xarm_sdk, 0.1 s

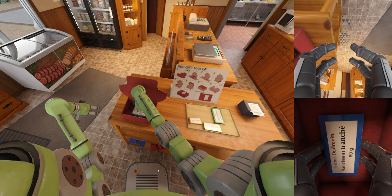R 530 56 878, 0 0 -100, -97 22 0, 75, tips 19 -47 147, 18 44 146, -18 44 146, -18 -47 146. L 477 381 999, 47 -15 -87, 23 97 -5, 30, tips 18 23 147, 18 -23 147, -18 -23 147, -18 23 147. Base. Head 0 52. Camera 108 2 1603, 62 0 -79, 0 -100 0
right.set_servo_cartesian([529.8, 55.8, 877.6, 180.0, 0.0, -102.9])
right.set_gripper_position(508)
right.move_thumb(18.6, -47.2, 146.9)
right.move_index(18.4, 44.2, 146.5)
right.move_middle(-18.4, 44.3, 146.5)
right.move_ring(-18.4, -46.7, 146.4)
left.set_servo_cartesian([476.9, 381.1, 999.5, -176.9, 29.3, 168.3])
left.set_gripper_position(201)
left.move_thumb(18.2, 22.9, 146.9)
left.move_index(18.4, -22.8, 146.5)
left.move_middle(-18.4, -22.7, 146.5)
left.move_ring(-18.4, 22.8, 146.6)
base.move(0.0, 0.0, 0.0)
head.move(0.0, 51.7)

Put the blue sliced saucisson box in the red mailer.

right.set_servo_cartesian([529.8, 55.9, 876.9, 180.0, -0.1, -102.9])
right.set_gripper_position(553)
right.move_thumb(18.6, -51.1, 146.9)
right.move_index(18.4, 47.9, 146.7)
right.move_middle(-18.4, 47.9, 146.7)
right.move_ring(-18.4, -50.3, 146.7)
left.set_gripper_position(200)
left.move_thumb(18.2, 23.0, 146.9)
left.move_index(18.4, -23.4, 146.6)
left.move_middle(-18.4, -23.0, 146.9)
left.move_ring(-18.4, 23.4, 146.7)
